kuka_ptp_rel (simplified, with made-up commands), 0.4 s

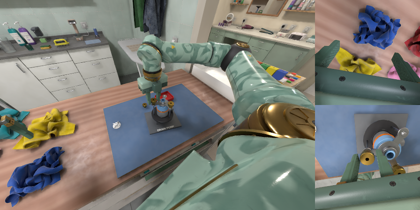R joints 99 60 -85 120 -126 117 31, 416 -264 184, 0 0 -100, -18 -98 0, 35. L joints 108 41 -95 91 135 -112 87, 525 222 206, 0 0 -100, 0 100 0, 110. Torso joints 328. Base. Head -40 46. Camera 131 -52 515, 54 -44 -72, -64 -77 0

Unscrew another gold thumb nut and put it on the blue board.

R: PTP_REL {A1 -5.75, A2 -0.44, A3 7.01, A4 0.01, A5 -4.09, A6 4.77, A7 45.08}
L: PTP_REL {A1 0.04, A2 0.02, A3 -0.01, A4 0.09, A5 0.01, A6 0.00, A7 0.07}
